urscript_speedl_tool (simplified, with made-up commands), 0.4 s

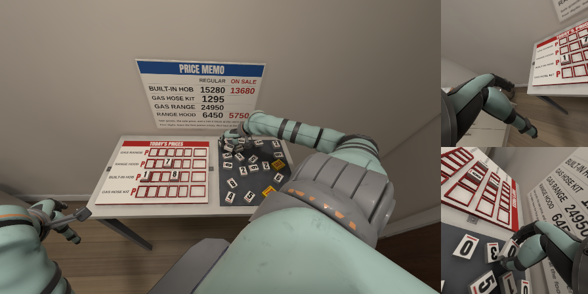R 65 560 486, 1 100 0, -88 1 47, 36, tips 13 15 105, 18 63 105, 3 64 105. L -328 413 114, 0 100 0, 73 0 -69, 81, tips 13 10 103, 18 -89 104, 3 -90 105. Base. Head -47 47. Camera 631, 4 76 65, 100 -5 0

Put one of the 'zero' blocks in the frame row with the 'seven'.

right: speedl(in_tool([0.110, 0.116, 0.000, -0.01, -0.01, -1.70]), a=5)
right: rq_move(188)
right: set_thumb([-0.002, 0.011, -0.002])
right: set_index([-0.002, -0.007, -0.001])
right: set_middle([0.000, -0.004, 0.000])
left: speedl(in_tool([0.000, 0.000, 0.000, 0.00, 0.00, 0.00]), a=5)
left: rq_move(0)
left: set_thumb([0.000, 0.000, 0.000])
left: set_index([0.000, 0.000, 0.000])
left: set_middle([0.000, 0.000, 0.000])
set_base([0.000, 0.000, 0.000])
set_head([0.00, 0.00])
